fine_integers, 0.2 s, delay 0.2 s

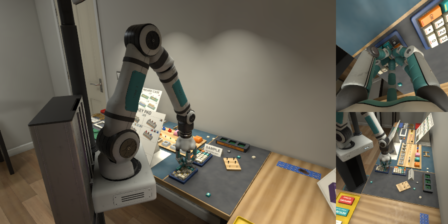R 377 178 52, -1 0 -100, 57 -82 0, 14, tips 0 -15 146, 14 -5 146, 9 12 146, -9 12 146, -13 -4 146. Base. Camera 55 -645 644, 26 90 -34, 96 -28 -2
37723,17815,5216,-29976,-9312,71,1429,0,-1524,14625,1449,-478,14585,890,1220,14581,-899,1212,14604,-1350,-420,14649,0,0,0

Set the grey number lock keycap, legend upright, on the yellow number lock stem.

37826,17775,4890,-30017,-9153,58,1297,0,-1493,14650,1286,-398,14548,885,1191,14560,-848,1189,14587,-1268,-422,14606,7,2,4
